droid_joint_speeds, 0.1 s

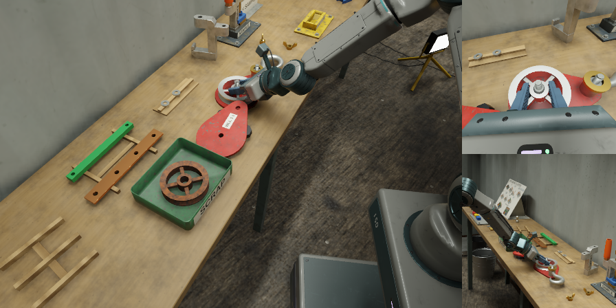R joints 82 51 45 114 14 -29 131, 527 -440 36, 69 -45 -56, -55 -84 1, 36. Torso joints 465. Camera 465 313 639, 7 -63 -77, -99 -12 1

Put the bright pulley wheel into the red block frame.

[0.01, -0.01, 0.01, 0.01, 0.00, -0.01, 0.00, 0.58, -0.001]
